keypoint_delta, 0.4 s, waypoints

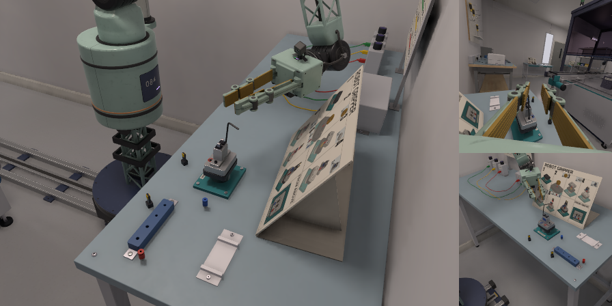R 29 422 751, -79 11 -61, -61 1 79, 34. Camera 629, 1 61 79, 100 -2 0

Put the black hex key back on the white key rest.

R487569509525468480514468470
